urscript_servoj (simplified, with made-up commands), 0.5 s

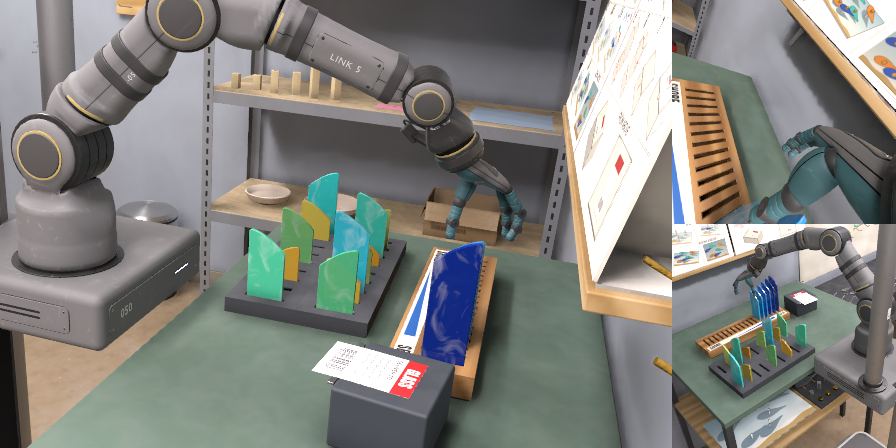R joints -1 35 15 77 4 33 -21, 614 158 169, 0 0 -100, 87 49 0, 74, tips 13 -4 105, 17 82 105, 4 83 105. Torso joints 582. Base. Camera 652 -805 498, -23 91 -34, 96 27 8
servoj([-0.0259, 0.6120, 0.2557, 1.3497, 0.0722, 0.5741, -0.3673])
rq_move(21)
set_thumb([0.013, -0.004, 0.105])
set_index([0.017, 0.082, 0.105])
set_middle([0.004, 0.083, 0.105])
set_torso([0.582])
set_base([0.000, 0.000, 0.0000])

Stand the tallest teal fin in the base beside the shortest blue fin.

servoj([0.1051, 0.8197, 0.5064, 1.0562, 0.1191, 0.8745, -0.9017])
rq_move(22)
set_middle([0.004, 0.082, 0.105])
set_base([0.000, 0.000, -0.0002])
